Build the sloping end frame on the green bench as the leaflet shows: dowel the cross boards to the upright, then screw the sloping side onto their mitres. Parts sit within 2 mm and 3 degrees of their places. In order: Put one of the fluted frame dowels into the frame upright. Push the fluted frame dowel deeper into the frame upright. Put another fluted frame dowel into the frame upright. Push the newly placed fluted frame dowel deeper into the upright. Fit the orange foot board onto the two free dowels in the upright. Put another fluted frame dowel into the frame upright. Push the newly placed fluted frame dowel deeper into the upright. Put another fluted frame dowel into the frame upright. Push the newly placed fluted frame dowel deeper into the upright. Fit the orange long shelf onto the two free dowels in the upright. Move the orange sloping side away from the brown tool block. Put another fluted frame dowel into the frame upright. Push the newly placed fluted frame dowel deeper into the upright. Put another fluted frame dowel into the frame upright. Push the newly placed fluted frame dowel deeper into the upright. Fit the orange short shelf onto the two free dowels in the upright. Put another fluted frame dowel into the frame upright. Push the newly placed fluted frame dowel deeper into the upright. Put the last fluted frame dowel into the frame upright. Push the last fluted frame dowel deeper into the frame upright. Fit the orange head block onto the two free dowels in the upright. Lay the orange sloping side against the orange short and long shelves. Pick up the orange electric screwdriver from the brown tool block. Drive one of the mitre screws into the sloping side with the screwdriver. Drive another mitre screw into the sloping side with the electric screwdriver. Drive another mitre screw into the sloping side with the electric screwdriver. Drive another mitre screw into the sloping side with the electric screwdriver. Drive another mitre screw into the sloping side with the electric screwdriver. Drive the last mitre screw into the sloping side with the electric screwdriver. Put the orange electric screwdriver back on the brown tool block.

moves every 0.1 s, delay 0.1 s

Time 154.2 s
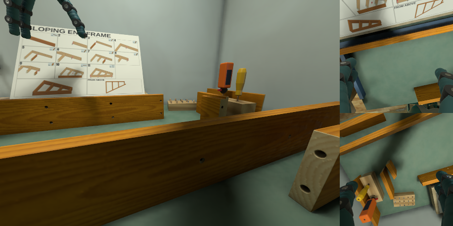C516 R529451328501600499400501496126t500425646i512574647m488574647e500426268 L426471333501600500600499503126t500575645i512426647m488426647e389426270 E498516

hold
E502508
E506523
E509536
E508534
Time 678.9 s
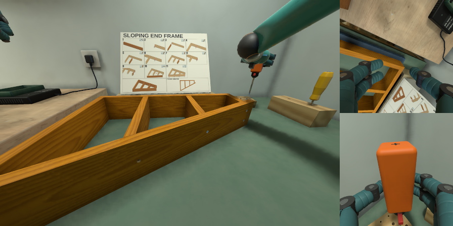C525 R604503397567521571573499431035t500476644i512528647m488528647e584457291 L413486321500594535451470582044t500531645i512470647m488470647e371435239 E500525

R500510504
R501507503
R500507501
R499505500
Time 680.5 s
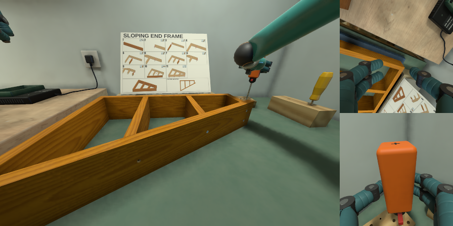C525 R604510398568522570572500430035t500476644i512528647m488528647e581463293 L413486321500594535451470582044t500531645i512470647m488470647e371435239 E500525

hold
hold
R500500500
R500497500
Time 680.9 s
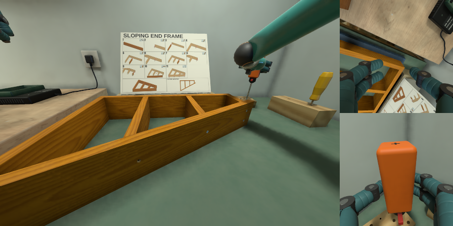C525 R604510398568522570572500430035t500476644i512528647m488528647e581463293 L413486321500594535451470582044t500531645i512470647m488470647e371435239 E500525

R500494500
R500489500
R500484500500500500500
R500482500
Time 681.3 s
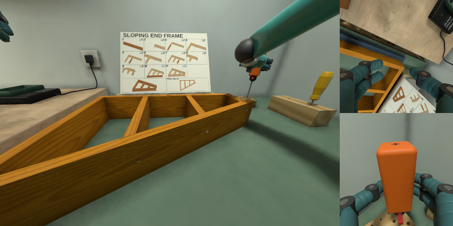C525 R604507398568523570572499430035t500476644i512528647m488528647e582461292 L413486321500594535451470582044t500531645i512470647m488470647e371435239 E500525

R500480500
R499479500
R500482500
R500487499e500490499
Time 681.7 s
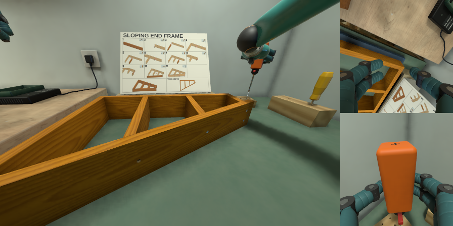C525 R604499398568523570572499430035t500476644i512528647m488528647e583456291 L413486321500594535451470582044t500531645i512470647m488470647e371435239 E500525

Re499493499
R499497500t500534483i500471489m500470489
hold
hold
hold
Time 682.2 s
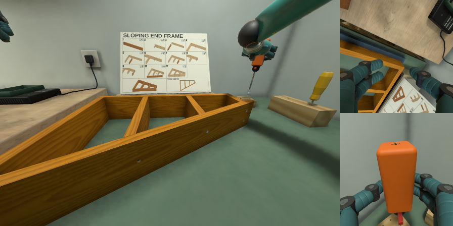C525 R604496398568523570572499430035t500476644i512528647m488528647e583454291 L413486321500594535451470582044t500531645i512470647m488470647e371435239 E500525

hold
R501490485
R502480471
R505473464
R504475464
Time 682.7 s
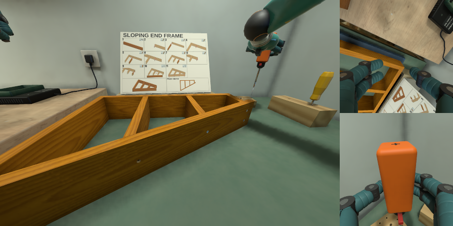C525 R604491390568523570572499430035t500476644i512528647m488528647e588447288 L413486321500594535451470582044t500531645i512470647m488470647e371435239 E500525

R503475465
R502477468
R502485479
hold
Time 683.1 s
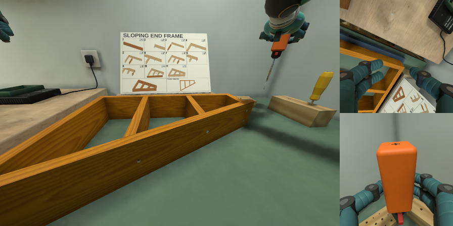C525 R606481377568523570572500431035t500476644i512528647m488528647e599436278 L413486321500594535451470582044t500531645i512470647m488470647e371435239 E500525

hold
hold
hold
hold
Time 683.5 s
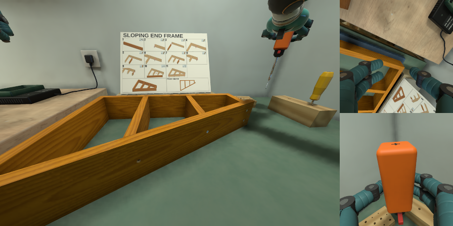C525 R606481376568523570572499430035t500476644i512528647m488528647e601435277 L413486321500594535451470582044t500531645i512470647m488470647e371435239 E500525

R500498499
hold
hold
hold
B497501499
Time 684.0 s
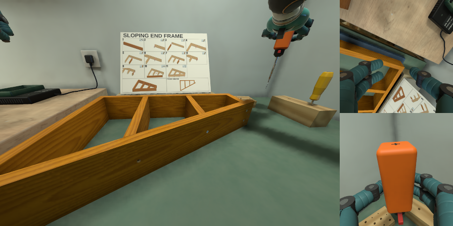C525 R606481376568523570572499430035t500476644i512528647m488528647e601435277 L413486321500594535451470582044t500531645i512470647m488470647e371435239 E500525

B490504494
B480508488
B469512481
B459515476
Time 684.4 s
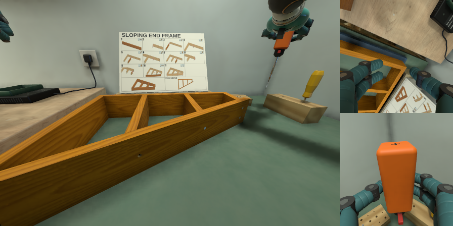C525 R606481376568523570572499430035t500476644i512528647m488528647e600435278 L413486321500594534451470582044t500531645i512470647m488470647e371435239 E500525

B451519471
B445521467
B441523464
B439524463
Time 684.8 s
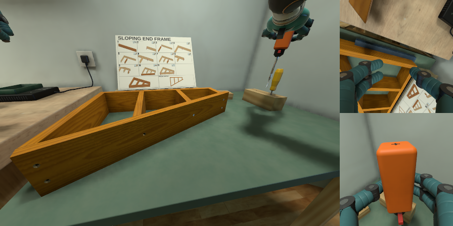C525 R606481376568523570572499430035t500476644i512528647m488528647e601435281 L413486321500594534451470582044t500531645i512470647m488470647e372435240 E500525

B438525462
B439524463
B443522465
B449520469
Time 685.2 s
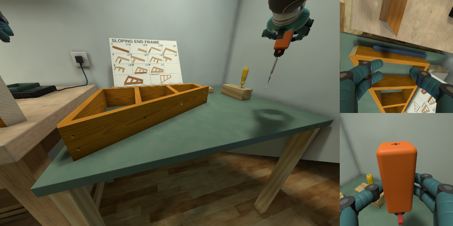C525 R606481376568523570572499430035t500476644i512528647m488528647e601435282 L413486321500594535451470582044t500531645i512470647m488470647e372435241 E500525

B455518473
B463514478
B473510483
B484506490
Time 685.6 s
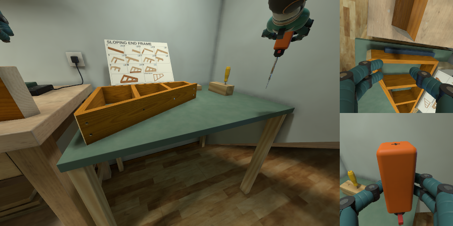C525 R606480376568523570572499430035t500476644i512528647m488528647e601435279 L413486321500594535451470582044t500531645i512470647m488470647e372435240 E500525

hold
R500502503
hold
hold
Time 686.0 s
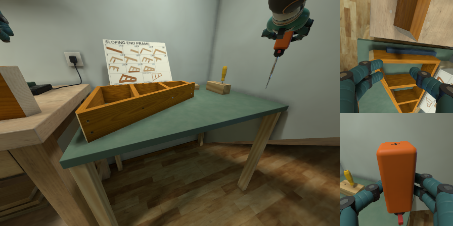C525 R606481376568523570572499430035t500476644i512528647m488528647e601435276 L413486321500594535451470582044t500531645i512470647m488470647e371435239 E500525

hold
hold
hold
hold
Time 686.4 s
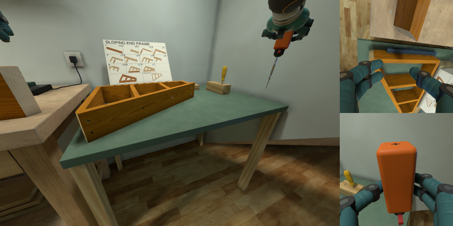C525 R606481376568523570572499430035t500476644i512528647m488528647e601435277 L413486321500594535451470582044t500531645i512470647m488470647e371435239 E500525

hold
hold
R493505493501503504500
R486513485502506509500
R477521476503510513500
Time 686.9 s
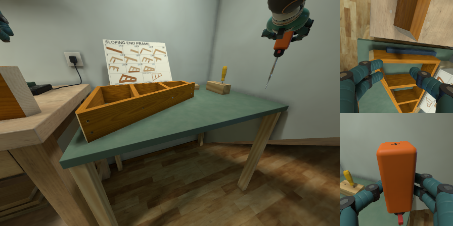C525 R605482375569524569570501429035t500476644i512528647m488528647e600435277 L413486321500594535451470582044t500531645i512470647m488470647e371435239 E500525

R473526470504513517500
R470529468504514519500
R470530467504515519500
R469529467504515519500
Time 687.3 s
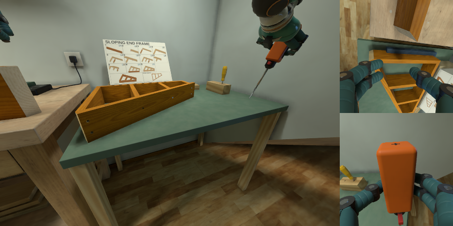C525 R594493363572537558555520419035t500476644i512528647m488528647e598438280 L413486321500594535451470582044t500531645i512470647m488470647e371435239 E500525

R469530467504515519500e493508507
R470530467504514519500e494508506
R470529467504514520500
R469528468503514520500
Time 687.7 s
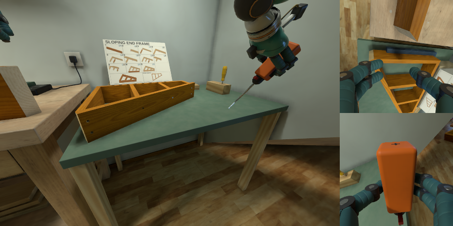C525 R581506348570554546528538412035t500476644i512528647m488528647e595442283 L413486321500594535451470582044t500531645i512470647m488470647e371435239 E500525

R468528469503514520500
R464525474504513522500
R460521478505511523500
R455518482505510524500
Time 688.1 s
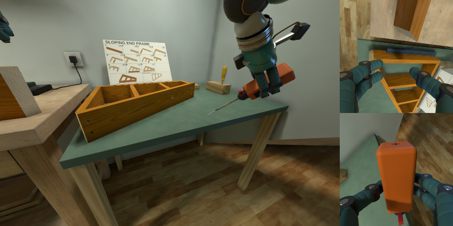C525 R567519335559572536497547412035t500476644i512528647m488528647e595448285 L413486321500594535451470582044t500531645i512470647m488470647e371435239 E500525

R453516484505509525500e499509503
R452515485505509526500e499510503
R453516486505509526500e500514503
R454520486505508524500e498519504
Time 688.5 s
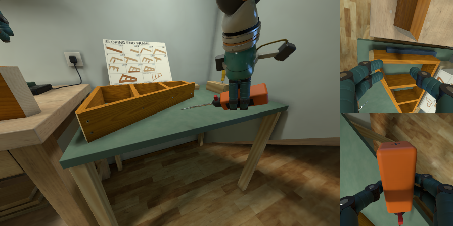C525 R546526328535587536467547418035t500476644i512528647m488528647e594452286 L413486321500594535451470582044t500531645i512470647m488470647e371435239 E500525

R456523487505507521500e495522505
R460526490504506517500e491525506
R464528494503504514500e487526507
R471525502502502509500e484521507
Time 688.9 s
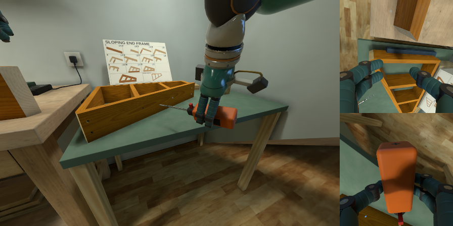C525 R527537322511591539445539426035t500476644i512528647m488528647e591462289 L413486321500594535451470582044t500531645i512470647m488470647e371435239 E500525

R477519508501501504500
R483511511
R489509508
R495504505
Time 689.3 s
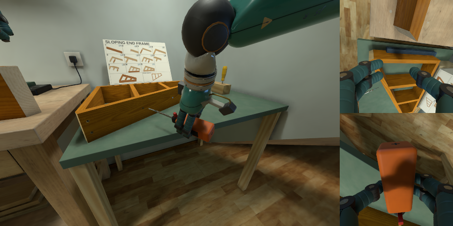C525 R516545325505591541440535428035t500476644i512528647m488528647e584469292 L413486321500594535451470582044t500531645i512470647m488470647e371435239 E500525

hold
hold
hold
hold
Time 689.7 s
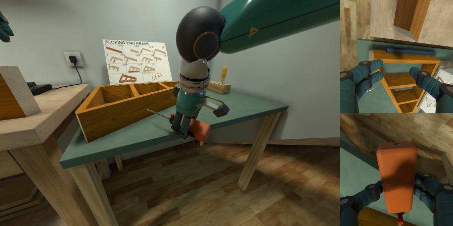C525 R515547326505591541440535428035t500476644i512528647m488528647e582470292 L413486321500594535451470582044t500531645i512470647m488470647e371435239 E500525

hold
R500499500
hold
hold
R496498503
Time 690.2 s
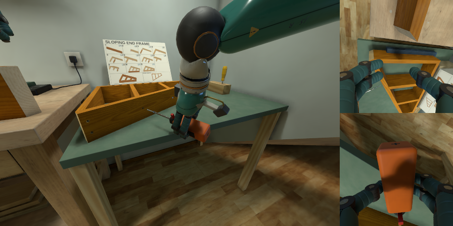C525 R515547326505591541440535428035t500476644i512528647m488528647e583470292 L413486321500594535451470582044t500531645i512470647m488470647e371435239 E500525

R492498506499500500500
R491498506
R493499504
R497499502
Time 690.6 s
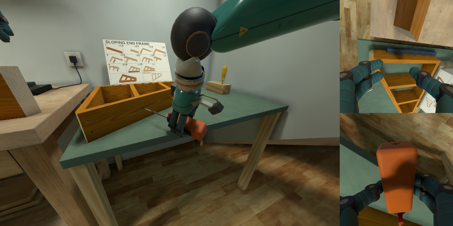C525 R512546328505592540440535428035t500476644i512528647m488528647e580471293 L413486321500594535451470582044t500531645i512470647m488470647e371435239 E500525

hold
R500499500
hold
hold
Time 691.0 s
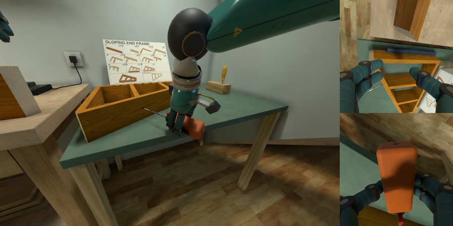C525 R511546329505592540440535428035t500476644i512528647m488528647e579471293 L413486321500594535451470582044t500531645i512470647m488470647e371435239 E500525

R498499501
R497499502
R496499504
R495499504
R495499504
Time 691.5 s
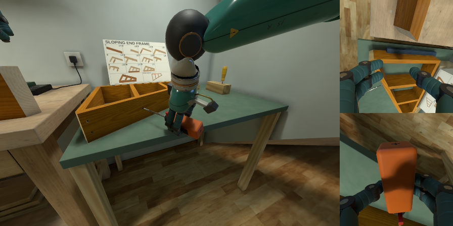C525 R510546330505592540440535428035t500476644i512528647m488528647e578471293 L413486321500594535451470582044t500531645i512470647m488470647e371435239 E500525

R495498504
hold
hold
hold
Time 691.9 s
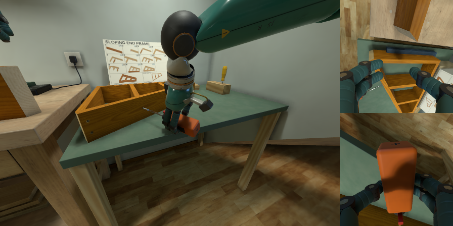C525 R508546331505592540440535428035t500476644i512528647m488528647e576471294 L413486321500594535451470582044t500531645i512470647m488470647e371435239 E500525

R497500502
R494500504
R493499505
R494499505t500534482i500471490
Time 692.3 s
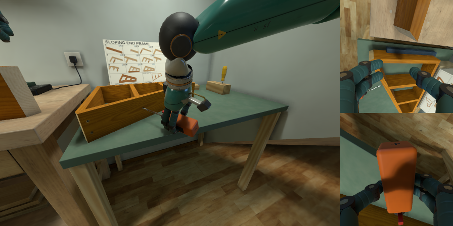C525 R507547332505592540440535428035t500476644i512528647m488528647e575472294 L413486321500594535451470582044t500531645i512470647m488470647e371435239 E500525

R495499504
R496498503
R496497502
R497498502
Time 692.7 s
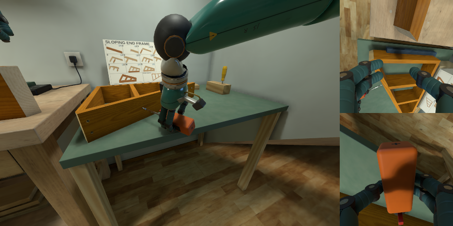C525 R505546334505592540440535428035t500476644i512528647m488528647e572472294 L413486321500594535451470582044t500531645i512470647m488470647e371435239 E500525

hold
R498498501501500501500
hold
hold
